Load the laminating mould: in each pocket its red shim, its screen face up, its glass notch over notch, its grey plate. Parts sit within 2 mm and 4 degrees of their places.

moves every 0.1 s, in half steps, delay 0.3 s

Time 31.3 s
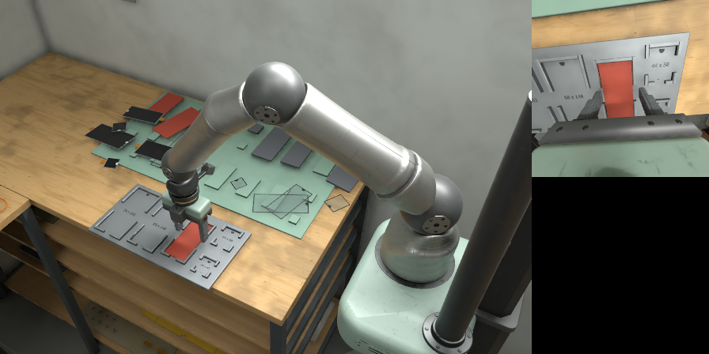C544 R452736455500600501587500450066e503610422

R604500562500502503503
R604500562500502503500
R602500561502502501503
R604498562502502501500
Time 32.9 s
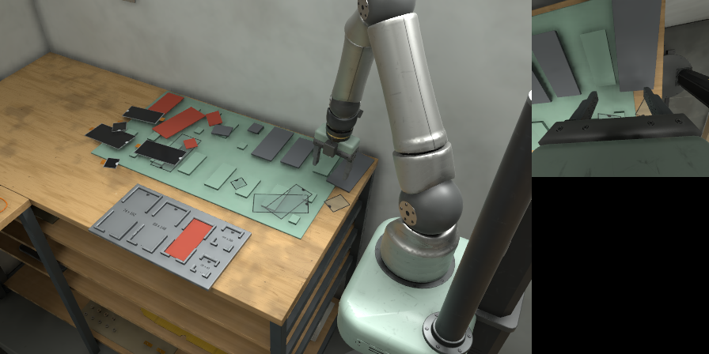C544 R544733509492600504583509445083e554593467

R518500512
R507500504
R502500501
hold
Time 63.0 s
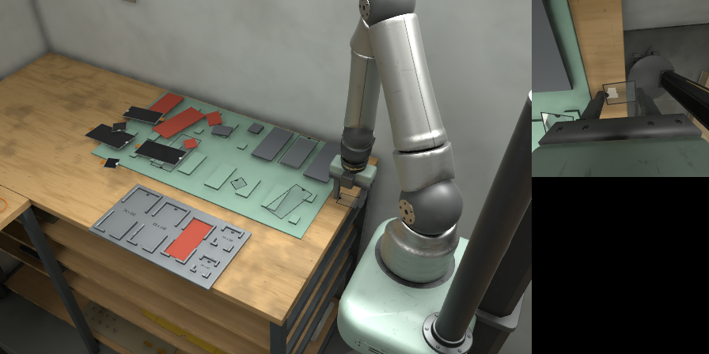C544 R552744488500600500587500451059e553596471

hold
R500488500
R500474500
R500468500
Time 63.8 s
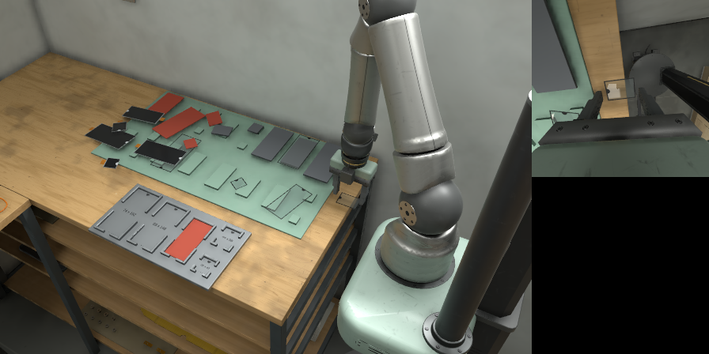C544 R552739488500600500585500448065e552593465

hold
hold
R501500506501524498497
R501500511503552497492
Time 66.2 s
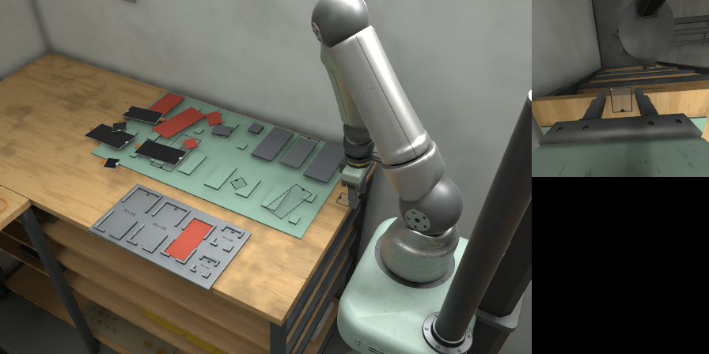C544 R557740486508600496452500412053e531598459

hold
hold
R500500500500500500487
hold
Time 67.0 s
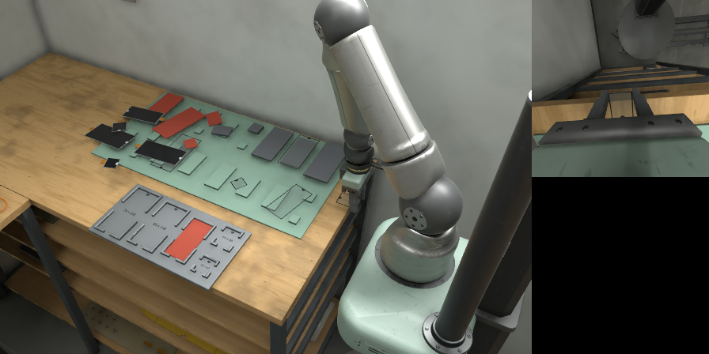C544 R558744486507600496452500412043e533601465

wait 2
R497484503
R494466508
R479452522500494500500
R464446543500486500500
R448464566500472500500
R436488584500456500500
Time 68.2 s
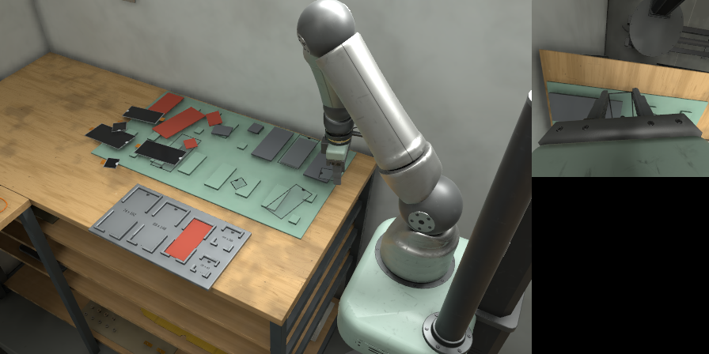C544 R544733503508600497477499403043e524600454

R426500592502448501500
R425500594500448500500
R424502593500448500500
R426502592500446503500
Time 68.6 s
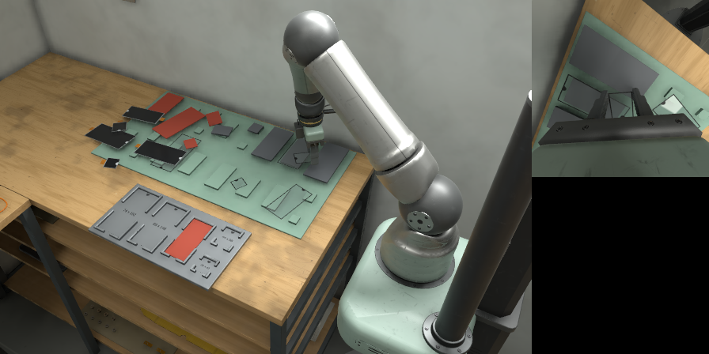C544 R526733527509600501523499403043e518610462

R426500592500448503500
R426500592502448501500
R426500592502448501500
R430500588502452501500
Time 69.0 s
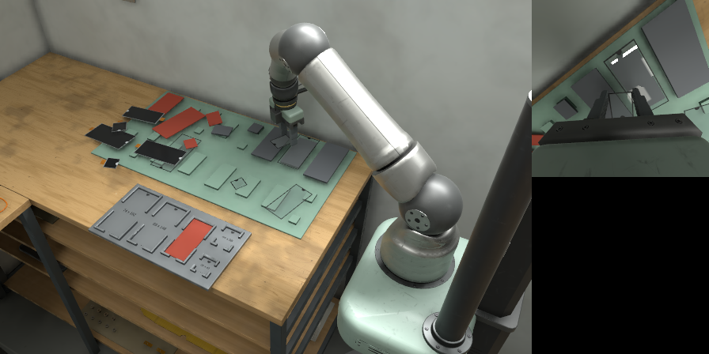C544 R509733547508600504560499420043e516622472

R444506571502464501500
R459510549502476501500
R477510528
R489508514
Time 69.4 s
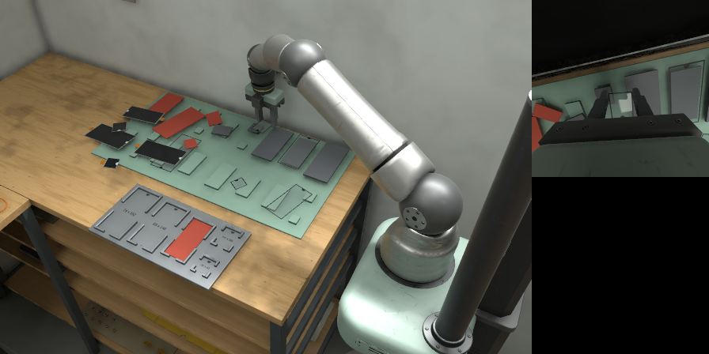C544 R494733566506600507584499446043e517637484

R495504506500500500500
hold
hold
hold
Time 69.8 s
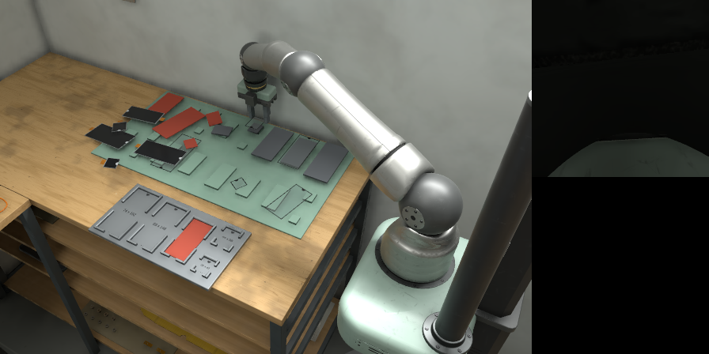C544 R491735570505600507587499450043e518643487

hold
R500512500502500501500
R500524500
R500522500
R502514501
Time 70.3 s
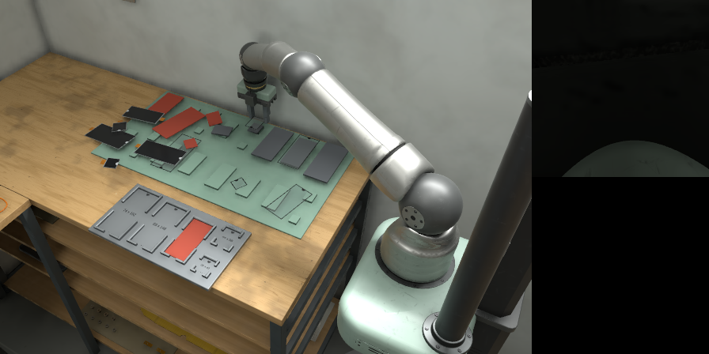C544 R491735570505600508587499450043e518644487

hold
R500502500500500500510
R498500499500500500507
hold
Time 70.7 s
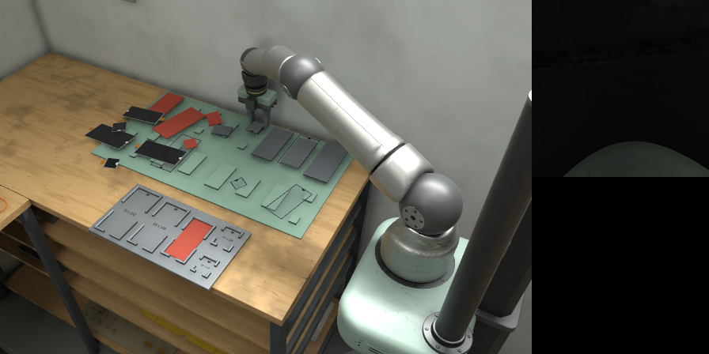C544 R491739570505600508587500450043e517645487

hold
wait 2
R498486499
R496470492500500500496
R484462466499500502500
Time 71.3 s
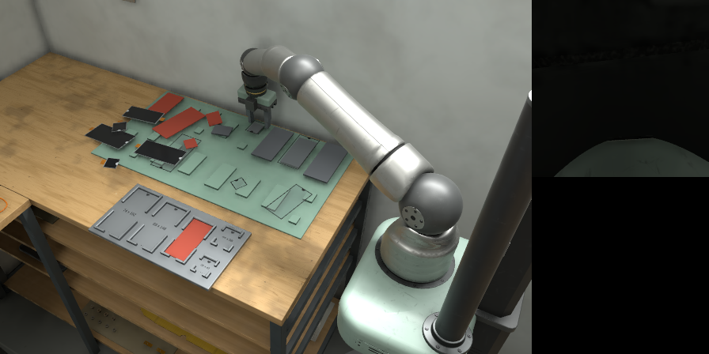C544 R491739570505600508587500450050e517645487

R470464442496500502491
R458480422493498505500
R454496411491498505495
R461502421492498504500
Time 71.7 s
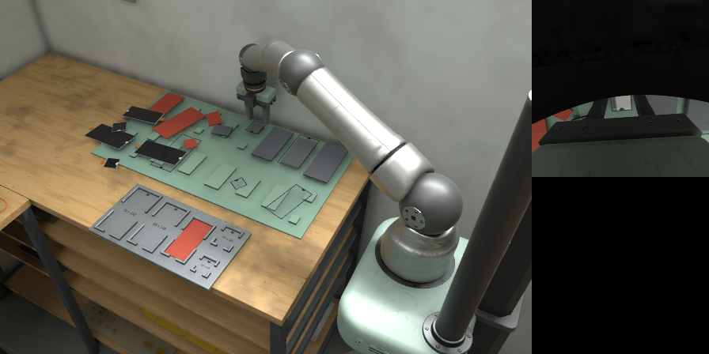C544 R489734567504600508587500450046e517640484

R472502446493498502500
R484500469
R491500482
R496500492499500502500
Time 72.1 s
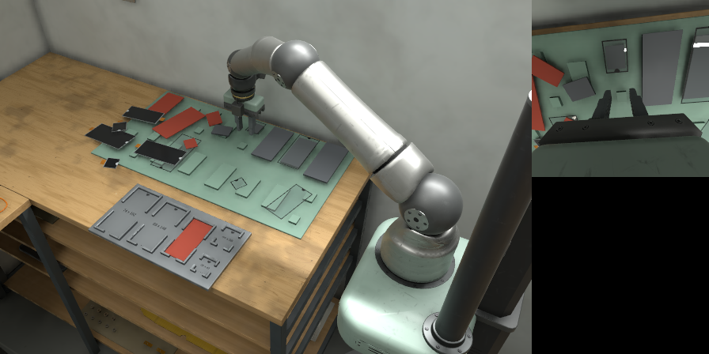C544 R480732549501600502587500451032e513630475

hold
hold
hold
R500522500
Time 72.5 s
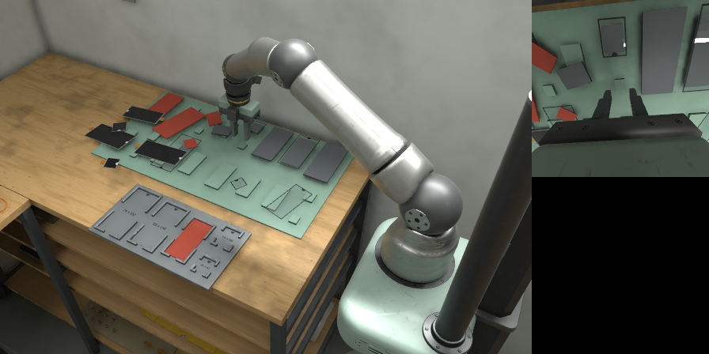C544 R478732544500600500588500452032e512629473

R499542502
R499542502
R502530501e489522504
R502522501
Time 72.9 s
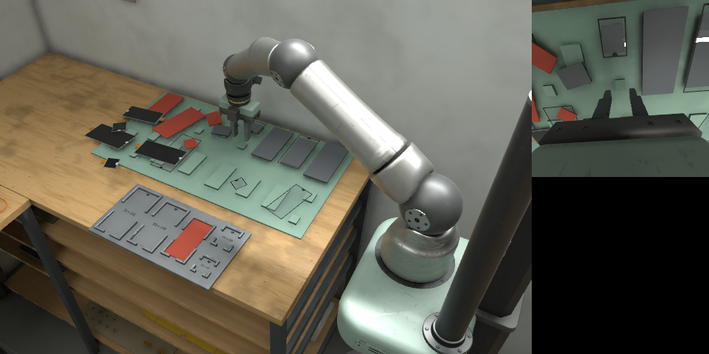C544 R478733544500600500588500452032e512630474

R497514500
R500506500
hold
R500500500500500500481
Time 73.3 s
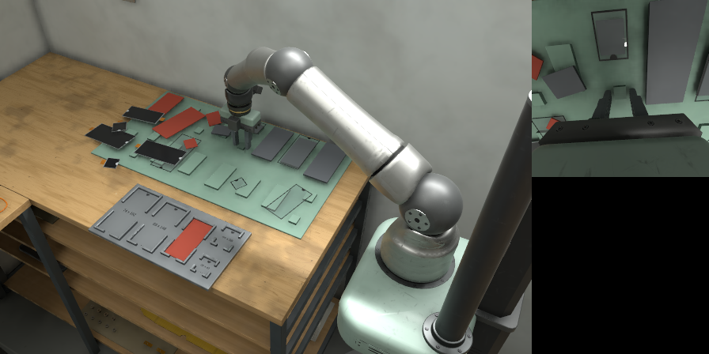C544 R478741545500600500588500452032e510634475

R500500500
hold
hold
hold
hold
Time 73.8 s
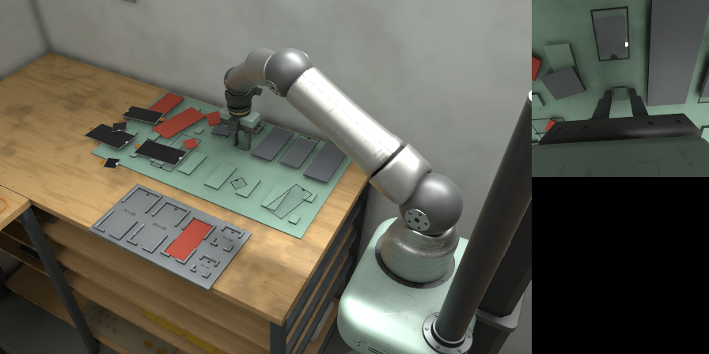C544 R478742545500600500588500452032e510635475

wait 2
R501500498500498500500
R504500498
R505500497500496500500
R507500495500494500500
hold
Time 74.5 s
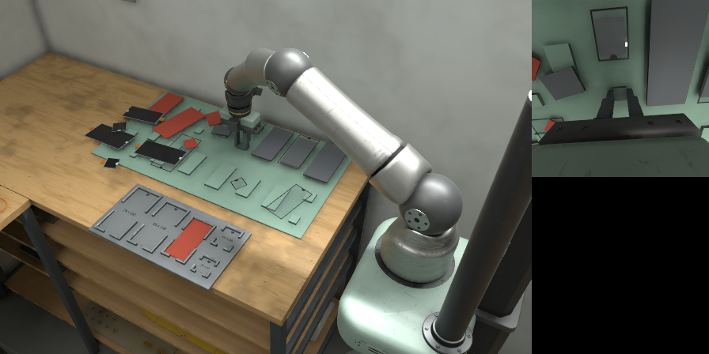C544 R478742545500600500588500452022e510635475

hold
R509500495
hold
R511500493
hold
R515500491
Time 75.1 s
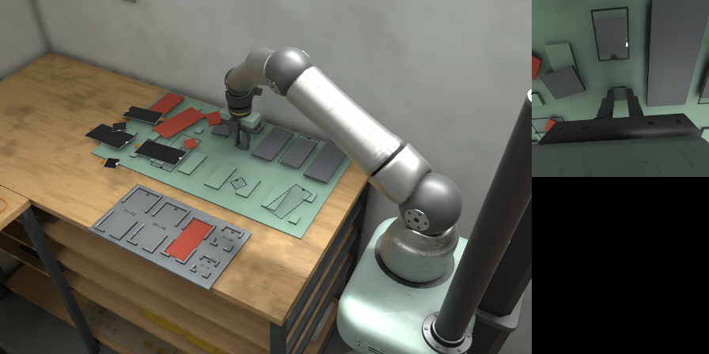C544 R478742545499600501588501452022e510634475

R516500490497496497500
R520500488
R519500490
R520500491
R523500488
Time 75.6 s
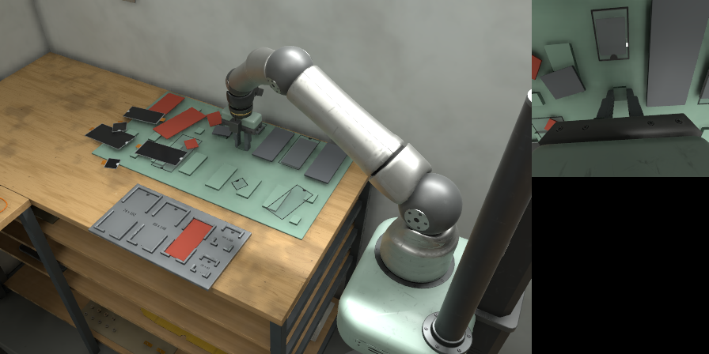C544 R479742544499600501588501453022e510633474

R526500488
R525500489
R526500488
R527500486
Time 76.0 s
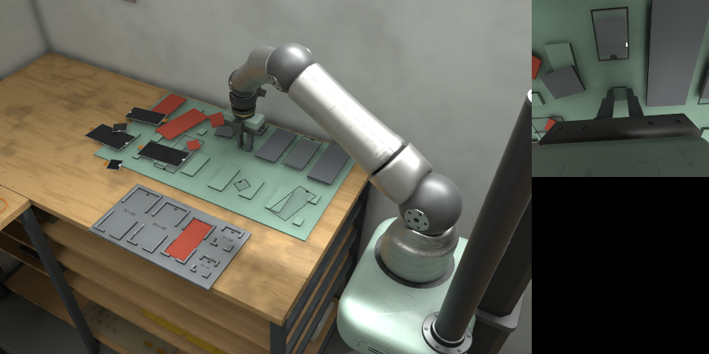C544 R481742543499600501588502453022e511632474

R529500487
R529500487
R533500485
R534500484
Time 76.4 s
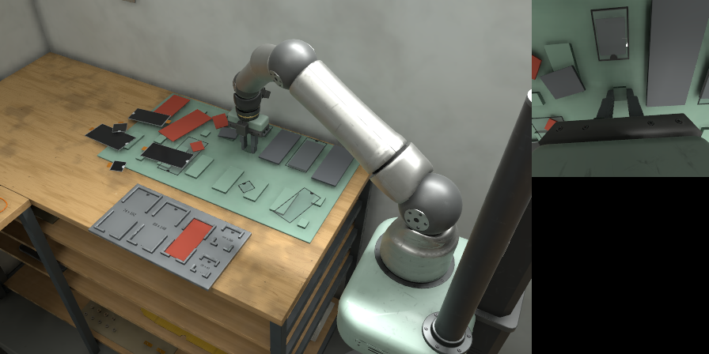C544 R484742541499600501588502453022e512628473

R534500484
R532500483
R535500482
R537500481
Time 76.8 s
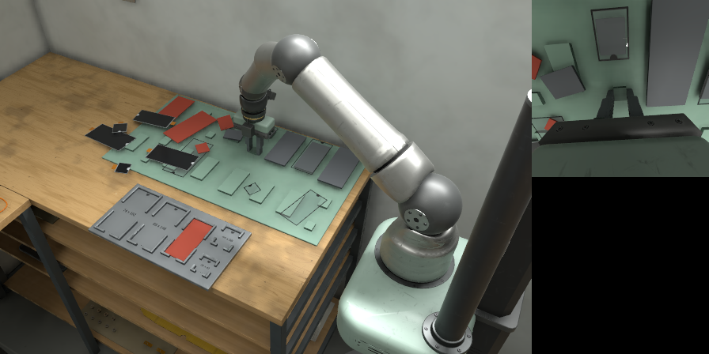C544 R488742539499600501588502453022e513626473

R539500481
R539500481
R542500478
R545500477
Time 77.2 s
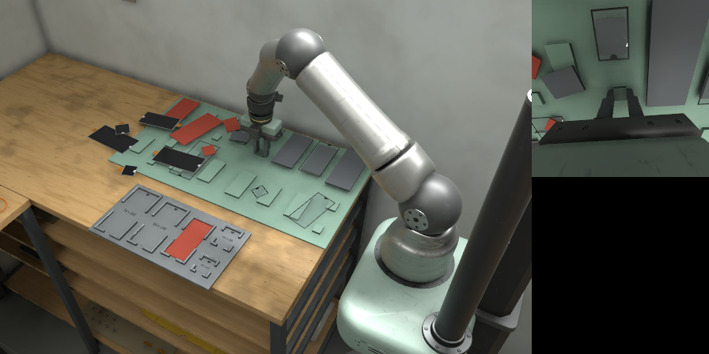C544 R494742536498600501588502453022e516622472

R547500474
R550500474
R554500472
R557500472
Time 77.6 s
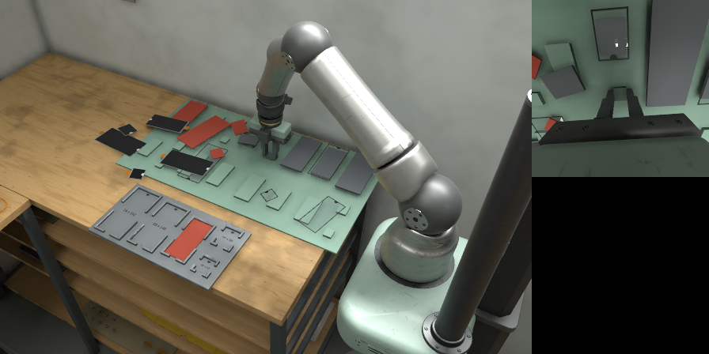C544 R501742532498600501588502453022e519617471

R560500469
R561500467
R561500467
R561500467
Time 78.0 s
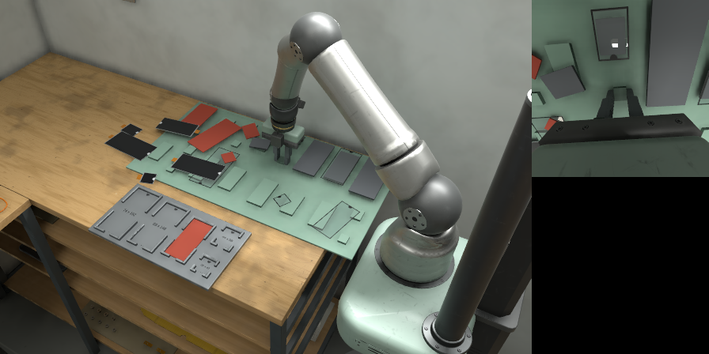C544 R509742527498600501588502453022e522614471

R561500467
R561500467
R561500467
R562500466
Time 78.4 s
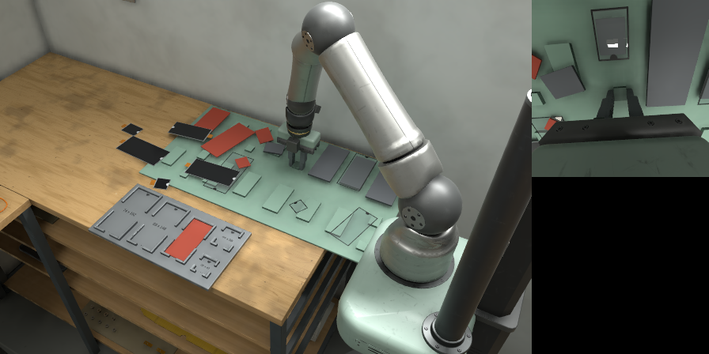C544 R521742521498600501588502453022e529608471

R562500466
R561500467
R554500469
R547500474
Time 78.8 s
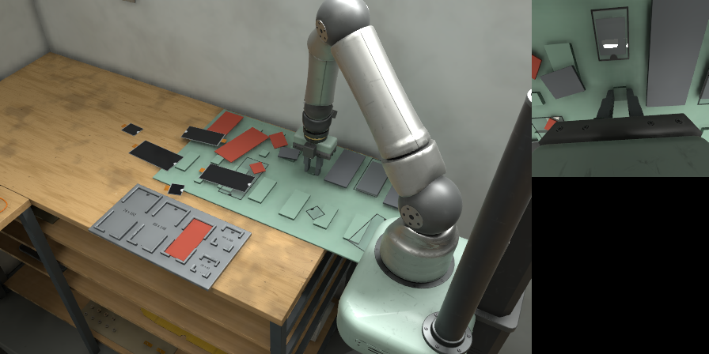C544 R531742516499600501588502453022e534605471

R536500478
R526500485
R512500492497500497500
R505500497497502497510
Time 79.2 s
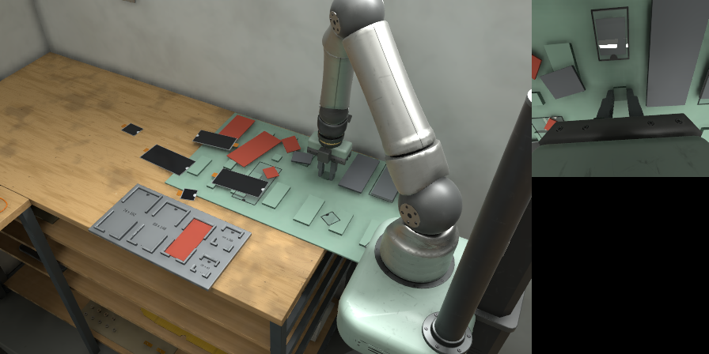C544 R540742511499600501588502453022e542601472

R504500498498500499509
hold
hold
R498500499
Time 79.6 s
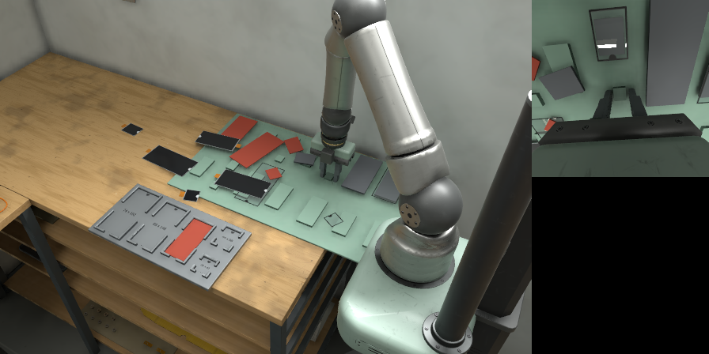C544 R541742510499600500587501452032e541601472

hold
hold
hold
R500484500
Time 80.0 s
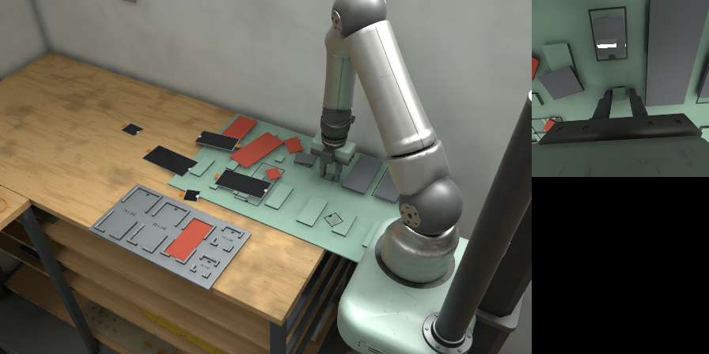C544 R541742510499600500588500452031e541601472

R493470502
R467460502500490500500
R438458503500478500507
R411470504501454498500
R396486507501432498507
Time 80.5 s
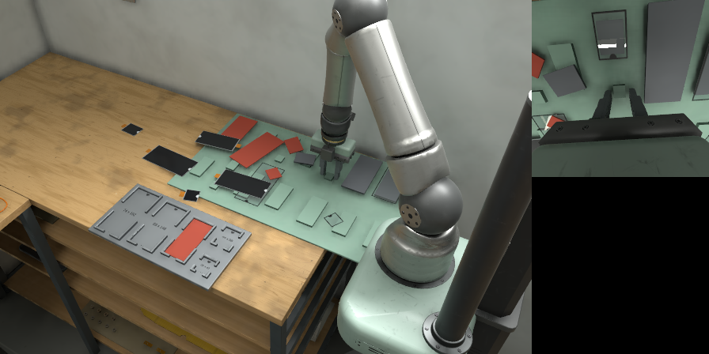C544 R541739510499600500588500452031e541599469

R391496506498424499500
R397496506500428500503
R418496505500444500500
R441498503499458502500
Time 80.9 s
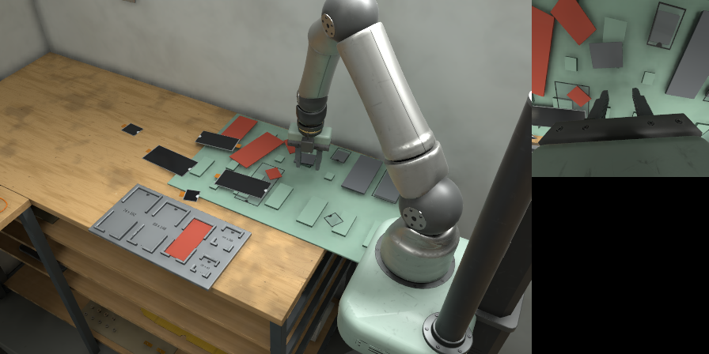C544 R522732511500600500599500484043e535598462

R465500502499474502500
R483500502502488501500
hold
R499500502500500500500
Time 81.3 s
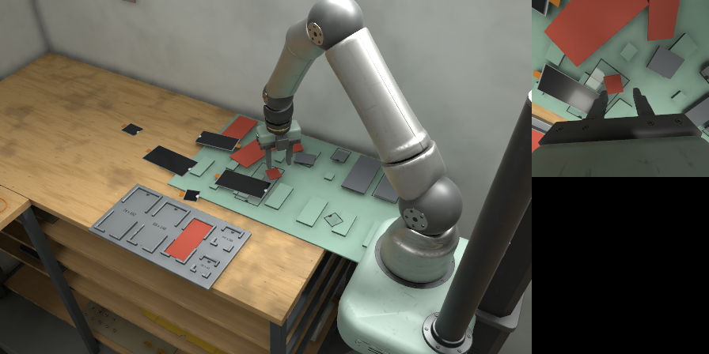C544 R504731512500600500596500530046e529602462

hold
R500500500
hold
hold
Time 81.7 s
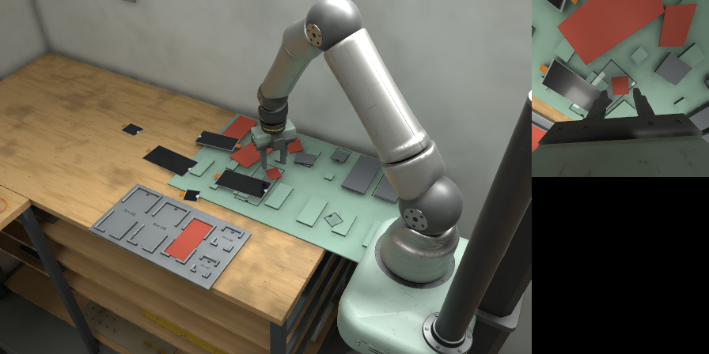C544 R501731513500600500594500535046e529602463

hold
R500518500
R500536500
R502536501
R502528501
R501520498
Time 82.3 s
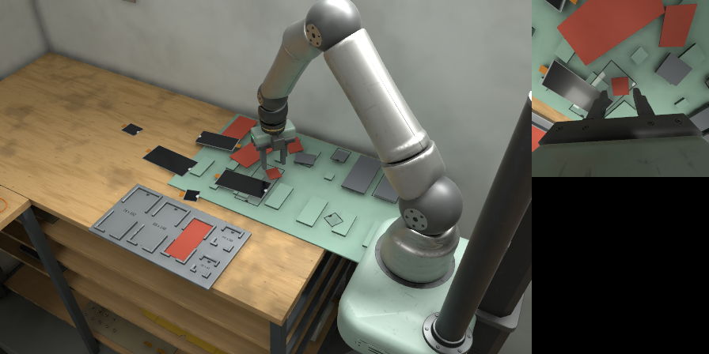C544 R501733512500600500594500535046e528603463

R498512499
R500506500
hold
hold
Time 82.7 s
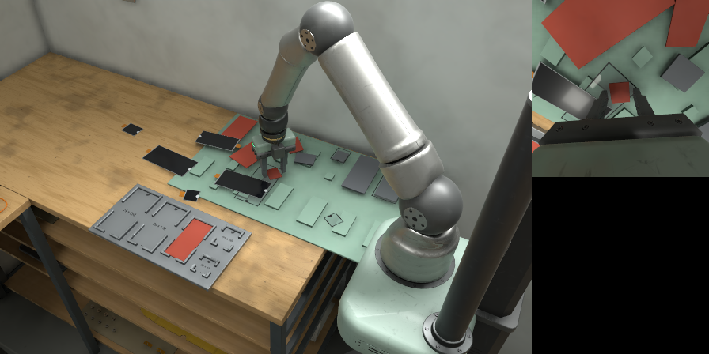C544 R502740512500600500594500535046e526607467

R500500500500500500487
hold
hold
R500500500500500500496
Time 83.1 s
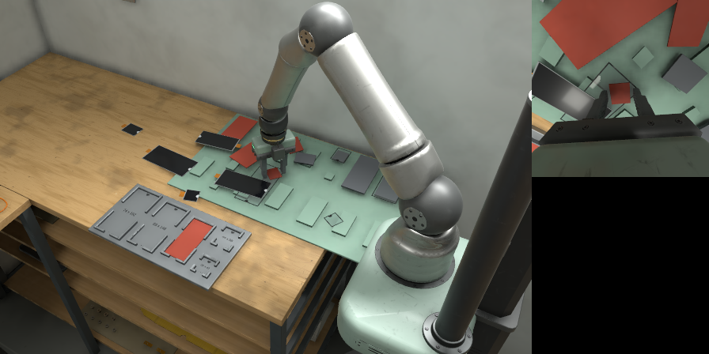C544 R502740512500600500594500535044e526607467

hold
R500500500500500500496
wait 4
R500486497
R495472491500498500500
R481468463500482500500
R467474436500464500500
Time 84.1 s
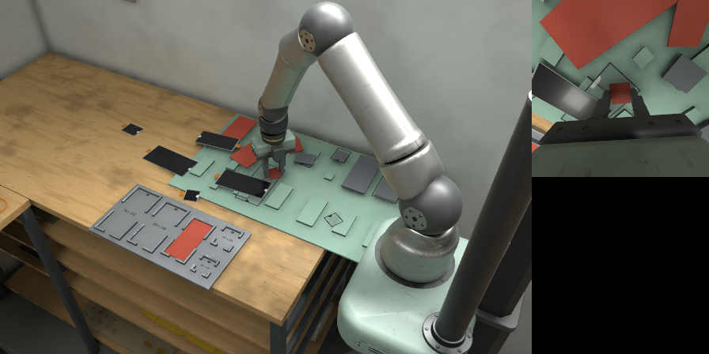C544 R502740512500600500594500535035e526607467

R458484416500442500500
R453494407500422500500
R450500404500414500500
R450500404498414499500
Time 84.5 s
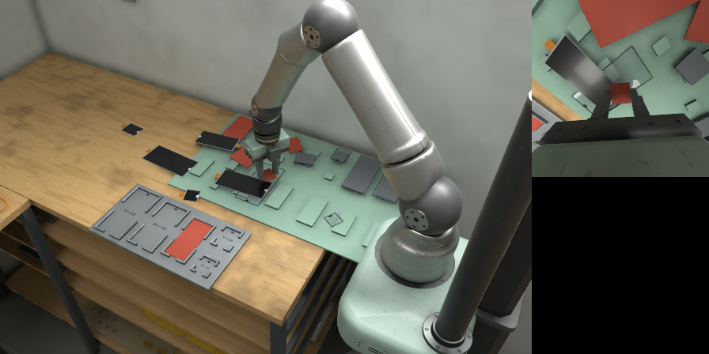C544 R496734502500600500585500553035e527602460

R450500404498414499500
R451500402500414500500
R451500402499414502500
R450500404499414502500
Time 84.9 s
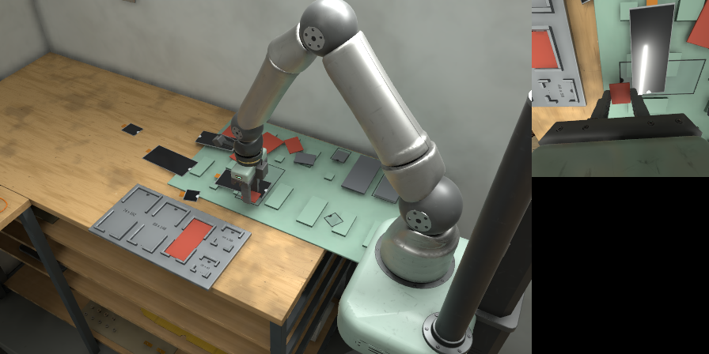C544 R485733481501600500535500594035e525599453

R451500405500414500500
R451500402500414500500
R451500405500418500500
R453502412500422500500
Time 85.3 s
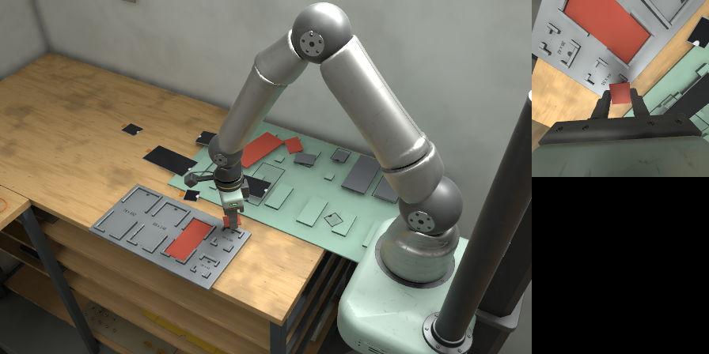C544 R472733456500600500460500592035e521599445

R463506428499442502500
R474508450499464502500
R486508470500482500500
R491506485
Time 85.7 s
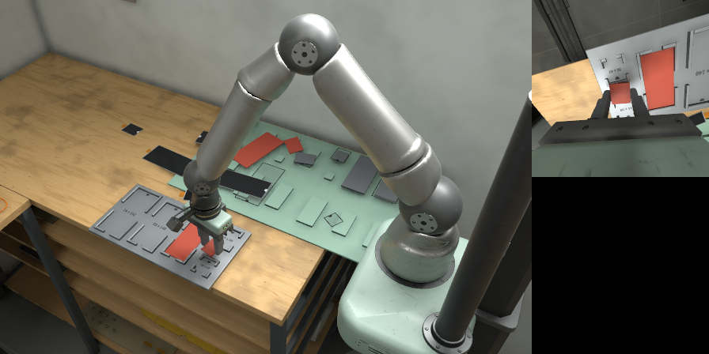C544 R463734439500600501419500559035e516601442

R497504495
hold
hold
R500500500
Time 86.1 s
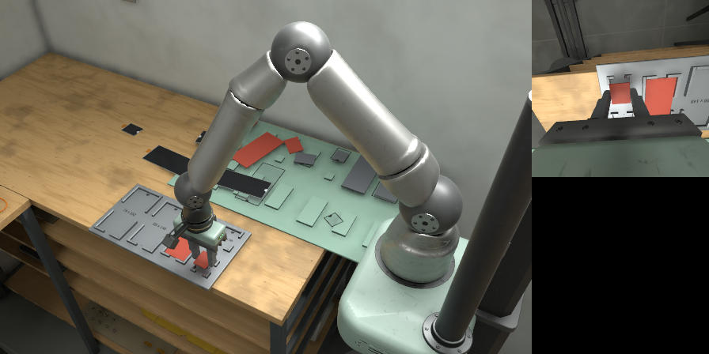C544 R460735433500600500413500549035e513603440

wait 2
R500512500
R500522500
R500522500
R500516500
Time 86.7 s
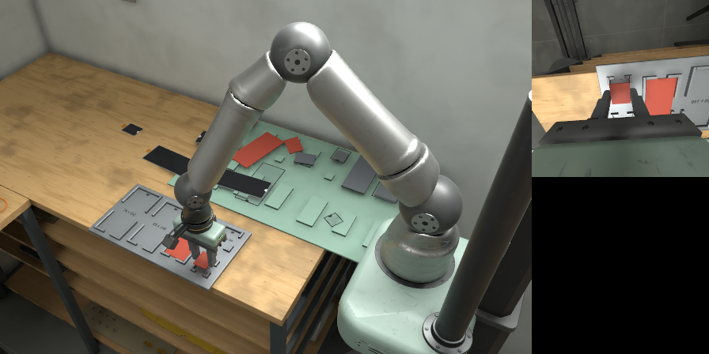C544 R460736433500600500413500549035e513603439

R500514500
R498514499
hold
hold
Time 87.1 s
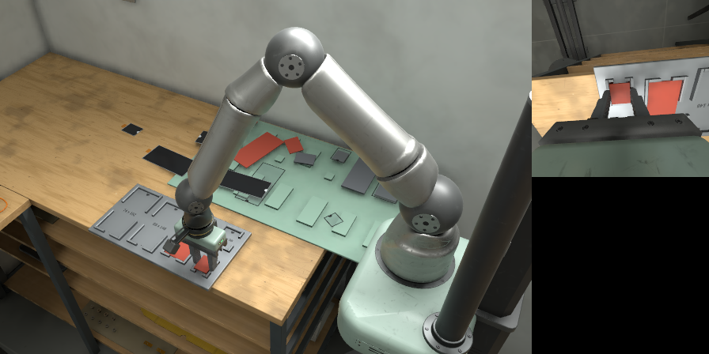C544 R460739433500600501413500549035e510606439

R498510499
R498504499
R497504497
hold
hold
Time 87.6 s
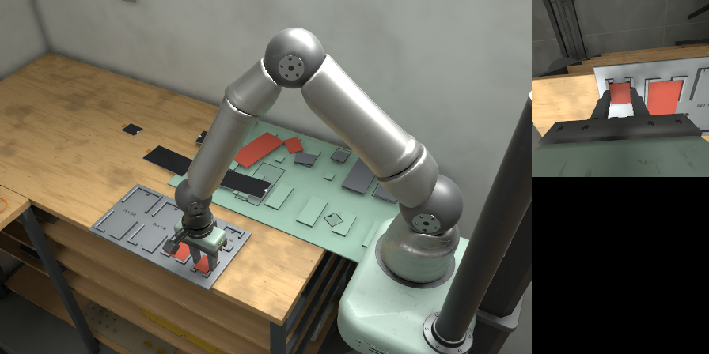C544 R460739433500600501413500549035e510606439

R498504499
R500504500
hold
hold
R500504503
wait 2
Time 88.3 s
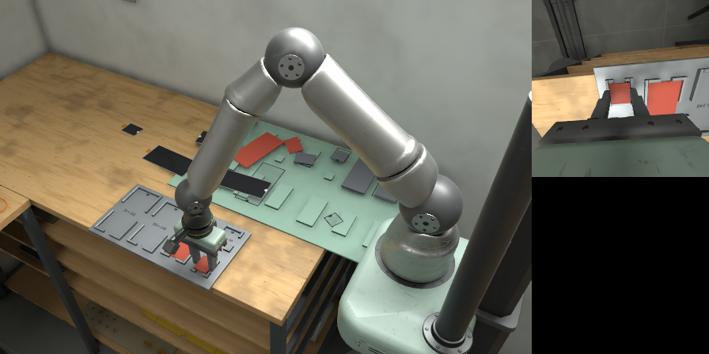C544 R460739433500600500413500549035e510606439

hold
R502504504
hold
hold
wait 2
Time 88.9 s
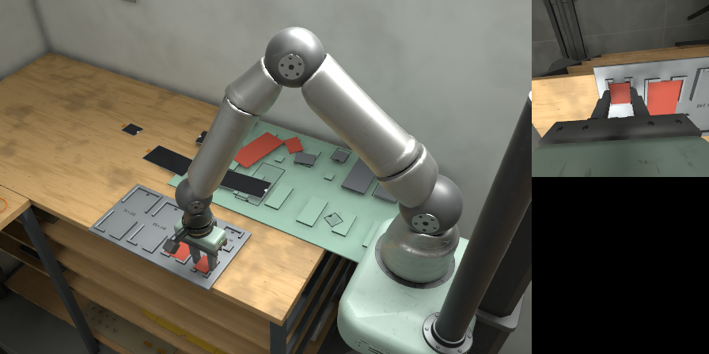C544 R460739433500600500413500549035e510606440

R500504500
R498504499
hold
R498504496
hold
R498504496
R498504496
